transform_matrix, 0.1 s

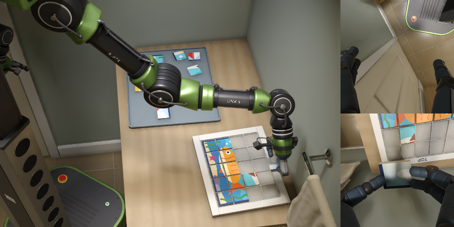R 280 -801 989, 4 -2 -100, 78 62 2, 38, tips 0 -28 129, 12 27 131, -12 27 131. L 156 224 915, 21 1 -98, -98 -5 -21, 126, tips 0 75 145, 12 -74 147, -12 -74 147. Base. Camera -559 -908 2253, 53 31 -79, 51 -86 0
right matrix: -0.620 0.783 0.041 0.280 0.783 0.621 -0.020 -0.801 -0.041 0.020 -0.999 0.989; gripper: 0.038; thumb: 0.000 -0.028 0.129; index: 0.012 0.027 0.131; middle: -0.012 0.027 0.131
left matrix: 0.052 -0.976 0.209 0.156 -0.999 -0.051 0.013 0.224 -0.003 -0.210 -0.978 0.915; gripper: 0.126; thumb: 0.000 0.075 0.145; index: 0.012 -0.074 0.147; middle: -0.012 -0.074 0.147
base: 0.000 0.000 0.000

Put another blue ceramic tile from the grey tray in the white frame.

right matrix: -0.651 0.759 0.002 0.276 0.759 0.651 -0.002 -0.812 -0.002 0.000 -1.000 0.990; gripper: 0.023; thumb: 0.000 -0.021 0.126; index: 0.012 0.023 0.130; middle: -0.012 0.022 0.129
left matrix: 0.052 -0.977 0.209 0.157 -0.999 -0.051 0.013 0.225 -0.002 -0.209 -0.978 0.915
